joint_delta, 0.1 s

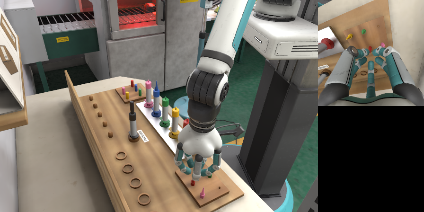R joints -52 54 89 0 36 10, 419 458 93, 0 0 -100, 75 66 0, 24, tips 0 -20 147, 19 -6 146, 11 16 146, -11 16 147, -19 -6 146. Torso joints 789. Base. Camera 554 879 588, -7 -82 -56, -100 8 1

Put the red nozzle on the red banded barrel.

R503514496500490497500t500500500i500500500m500499501r501499500l500500500 B500500500
